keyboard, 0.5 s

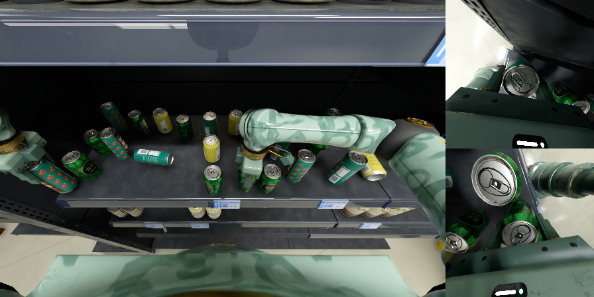R 83 430 250, 0 100 0, -18 0 -98, 65. L -562 400 244, -21 98 -2, -8 0 100, 57. Base. Head 0 50. Camera 524, 0 77 64, 100 0 0

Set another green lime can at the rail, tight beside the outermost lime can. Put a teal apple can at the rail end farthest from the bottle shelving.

R> d3 f15 s1 x10 L> d1 f16 w1 x10
